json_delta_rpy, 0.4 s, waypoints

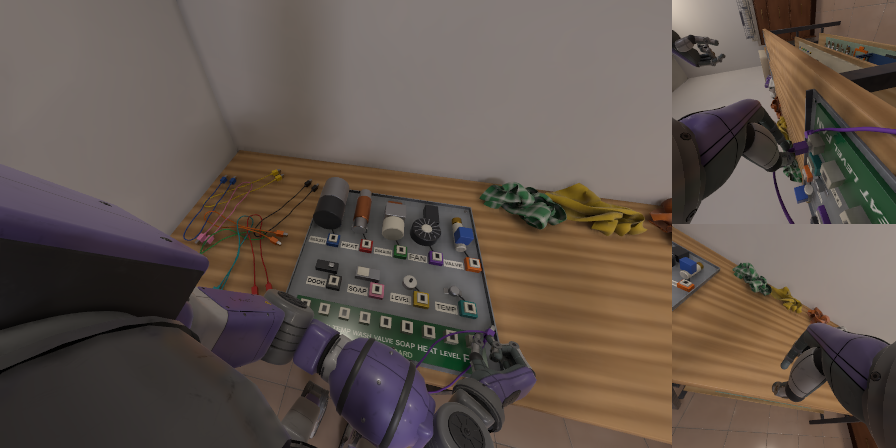R 312 -534 1043, 0 0 -100, 100 0 0, 13, tips 15 27 124, 15 66 125, 6 44 74, -10 40 66. L 316 -188 910, 87 20 -45, -25 97 -7, 0, tips 15 -36 124, 16 -55 125, 6 -44 74, -10 -40 66. Base. Head 28 52. Camera 95 35 1406, 54 29 -79, 47 -88 0

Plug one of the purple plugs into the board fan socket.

{"right": {"position": {"x": 0.0, "y": 0.0, "z": -0.1}, "grip": 0.14, "thumb": {"thumb_x": -0.2, "thumb_y": -0.2, "thumb_z": 0.0}, "index": {"index_x": -0.3, "index_y": 0.3, "index_z": 0.0}, "middle": {"middle_x": -0.1, "middle_y": -0.1, "middle_z": 0.0}, "ring": {"ring_x": 0.0, "ring_y": 0.0, "ring_z": 0.1}}, "left": {"position": {"x": -1.0, "y": 1.8, "z": -8.9}, "thumb": {"thumb_x": 0.9, "thumb_y": -11.2, "thumb_z": -3.8}, "index": {"index_x": 2.1, "index_y": 11.6, "index_z": -4.3}, "middle": {"middle_x": 0.0, "middle_y": 0.1, "middle_z": -3.0}, "ring": {"ring_x": 0.1, "ring_y": 0.0, "ring_z": -2.5}}, "base": {"forward": -0.3, "left": 0.1, "turn_left": 0.0}}
